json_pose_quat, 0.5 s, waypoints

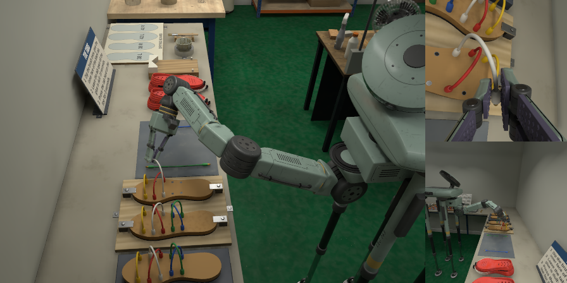R 820 -170 149, 37 59 -72, 86 8 51, 10. Base. Camera 736 752 1027, -9 -74 -66, -99 10 3
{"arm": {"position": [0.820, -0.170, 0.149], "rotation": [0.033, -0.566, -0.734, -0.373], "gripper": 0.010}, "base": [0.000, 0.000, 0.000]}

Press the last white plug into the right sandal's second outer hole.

{"arm": {"position": [0.818, -0.177, 0.110], "rotation": [0.254, -0.720, -0.452, -0.462], "gripper": 0.000}}
